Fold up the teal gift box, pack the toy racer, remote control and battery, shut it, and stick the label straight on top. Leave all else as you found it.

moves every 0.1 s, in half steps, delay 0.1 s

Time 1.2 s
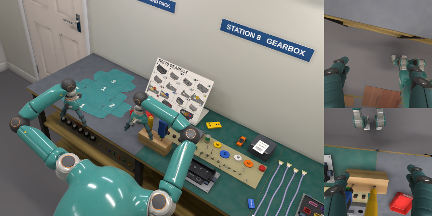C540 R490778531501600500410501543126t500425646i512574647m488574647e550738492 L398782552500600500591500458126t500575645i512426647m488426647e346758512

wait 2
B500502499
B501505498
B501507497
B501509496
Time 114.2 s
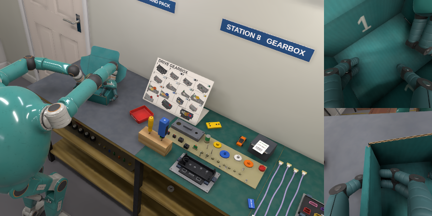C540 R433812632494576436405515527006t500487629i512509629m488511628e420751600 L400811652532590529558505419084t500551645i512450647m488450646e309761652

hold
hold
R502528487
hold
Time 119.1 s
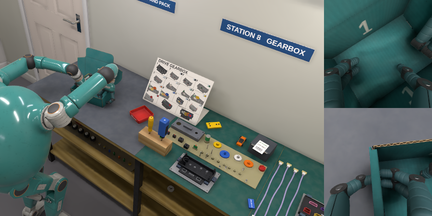C540 R427811625480589459411501545005t500489629i512510630m488511630e442726582 L399809649532591526554506416084t500552646i512450647m488450647e308759653

R495502491499504501500e509504495
hold
R499500501500500500500
hold
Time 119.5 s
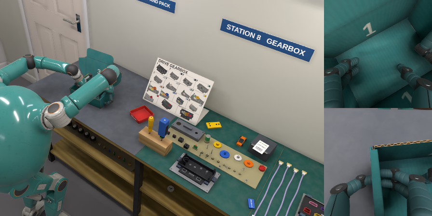C540 R425812623478589460412500548004t500489629i512510630m488511630e443726581 L398809649531591526554506416084t500552646i512450647m488450647e308759653

Rt500507496i500493497m500494496
R499498493500494500500t500503499i500497499m500498499 L497504500500494500500
R496494487503488500500t500499500i500501500m500501500e510496490 L493510498500488500500
R496488490503490500500t500498500i500502500m500502500e513498488 L494514497
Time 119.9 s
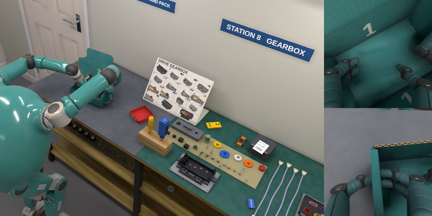C540 R425811622480589459411500545005t500488630i512511630m488511630e444725580 L398810649531591527556506418084t500552646i512450647m488450647e308760653

R499486496t500497499i500503500m500504500e509500492 L499516499
Rt500496499i500503499m500505500e506502494 L499518501
Rt500488500i500511499m500511500 L499520501
Rt500489501i500510500m500509500 L499522501t500499500
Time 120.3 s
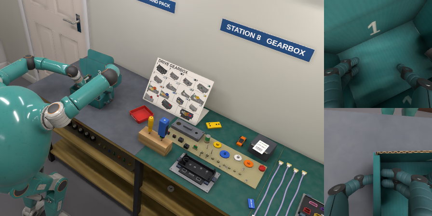C540 R425809621481590460409500542012t500485629i512514630m488515630e445725579 L398811648531591528558505419084t500552645i512450647m488450646e308761653

Rt500493501
Rt500498500 Lm500500501
hold
hold
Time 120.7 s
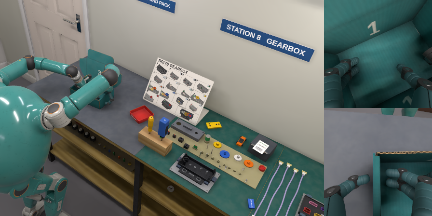C540 R425809621481590460409500542031t500475629i512523630m488524630e445726579 L398811648531591528558505419084t500551645i512450647m488449646e308761652

hold
R503464500519500490500t500497500i500503500m500503500e522470462 L497524503
R504428501539500482500t500493501i500507500m500507500 L497528503
R506414503550502480500
R508424506547508485500t500496500
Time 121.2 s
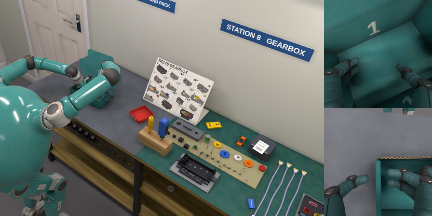C540 R425799622489597477409500542039t500471630i512527630m488528630e449719571 L398811648531591528558505419084t500551645i512450647m488449646e308761652

R514432517538526505500
R522440529531542529500e534496431 Lt500500501
R529444533526550544500
R533446535523552550500
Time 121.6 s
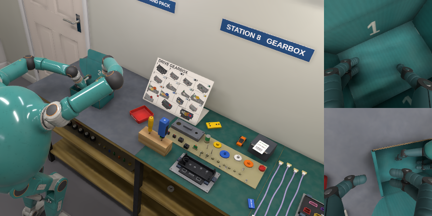C540 R428785626480598507422480559045t500469630i512530630m488531630e456712554 L398811648531591528558505419084t500551645i512450647m488449646e308761652

R533446535519552554500
R533446537516552560500 Lm500501502
R532446539513548562500
R532450539510546565500e525548474
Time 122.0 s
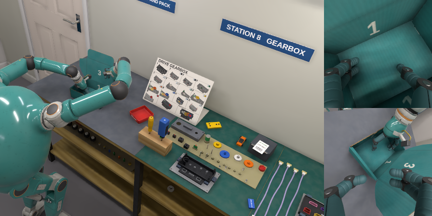C540 R434772634451580534465446577045t500469630i512530630m488531630e463718542 L398811648531591528558505419084t500551645i512450647m488450646e308761652

R529454542507540571500e524562485
R527458543504536571500e521566493 Lm500501501
R523468539503526561500e518574499
R515478533502518551500e515580505
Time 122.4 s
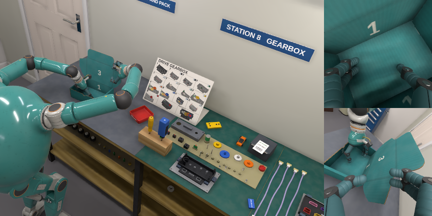C540 R439761643431548554518439577045t500469630i512530630m488531630e467730538 L398811648531591529558505419084t500551646i512450647m488450647e308761652

R514484531500516550500e513586510 Le499516499
R512482538499514554500e504594518
R513482543500514558500e498600527
R511490531499510545500e495576521
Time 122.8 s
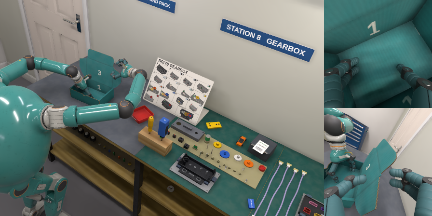C540 R442754651424516563551454573045t500469630i512530630m488531630e470753543 L398811648531591528558505419084t500551646i512450647m488450647e308761652

Lm500501500
R503496506
hold
R500504503
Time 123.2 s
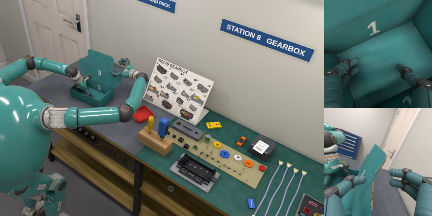C540 R443753653424510565556459572045t500469630i512530630m488531630e469757544 L398811648532591528558505419084t500551646i512450647m488449646e308761652

R484506512499500501500 L497530503
R463508528496502504500e494522517 L497532503
R450510537494504506500e490536527 L497532503497500503500
R450514540494504506500e487540529
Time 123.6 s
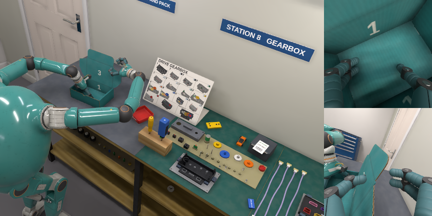C540 R437754656425510565557461572045t500469630i512530630m488531630e469759545 L398811648532591528558505419084t500551646i512450647m488449646e308761652

R467510529506502497500e487536524 Lm500502502
R486510514519498485500e488540517
R500504506527496476500e488538511
R504510504527496474500 Lm500502502
